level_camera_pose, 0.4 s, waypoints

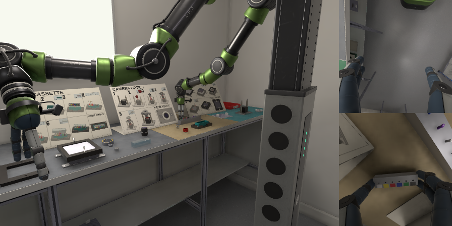R 79 351 1512, 0 100 0, 2 0 -100, 85, tips 0 -51 146, 12 51 147, -12 51 147. L -322 213 447, 0 100 0, 75 0 -66, 126, tips 0 75 145, 12 -74 147, -12 -74 147. Base. Camera 379, 0 21 98, 100 1 0
R520588628500600500502500400085t500500500i500500500m500500500 L420553362500600500575500434126t500500500i500500500m500500500 B500500500

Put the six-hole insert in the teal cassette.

R523571622499600501458501409070t500514500i500487500m500489500
